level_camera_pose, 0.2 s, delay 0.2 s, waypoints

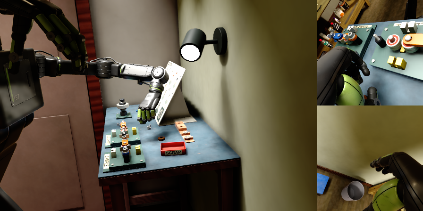R -190 43 472, -1 100 0, 100 1 -7, 96, tips 15 -12 123, 21 106 124, 4 106 125, -13 107 122, -28 104 102. L -80 394 1171, -1 100 0, 56 0 83, 12, tips 17 -28 106, 17 -66 108, 6 -43 73, -10 -40 65, -21 -39 59. Base. Camera 459, -2 26 97, 100 8 0
R453511368499600500600501493096t500500500i500500500m500500500r500500500l500500500 L480598543499600500556500583012t500500500i500500500m500500500r500500500l500500500 B500500500

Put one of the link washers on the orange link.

R453511368500600500600500493096 L492600539500600500524500597011t500499500r500500499
